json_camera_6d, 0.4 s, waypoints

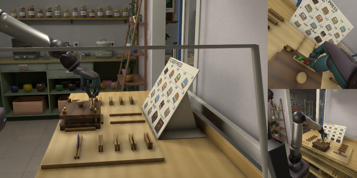R -179 24 1195, 8 97 23, 99 -11 11, 0, tips 14 40 124, 23 53 125, 6 53 125, -10 43 56, -22 41 51. Base. Camera 427, -1 -97 -23
{"arm": {"position": [-0.179, 0.024, 1.195], "rotation": [-0.132, -0.221, 0.966, 0.988, -0.112, 0.110], "gripper": 0.000, "thumb": [0.014, 0.040, 0.124], "index": [0.023, 0.053, 0.125], "middle": [0.006, 0.053, 0.125], "ring": [-0.010, 0.043, 0.056], "little": [-0.022, 0.041, 0.051]}, "base": [0.000, 0.000, 0.000]}

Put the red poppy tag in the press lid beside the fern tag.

{"arm": {"position": [-0.179, 0.030, 1.196], "rotation": [-0.133, -0.219, 0.967, 0.988, -0.111, 0.110], "gripper": 0.000, "thumb": [0.016, 0.055, 0.119], "index": [0.021, 0.045, 0.122], "middle": [0.005, 0.046, 0.121], "ring": [-0.011, 0.042, 0.056], "little": [-0.021, 0.041, 0.051]}, "base": [0.000, 0.000, 0.000]}
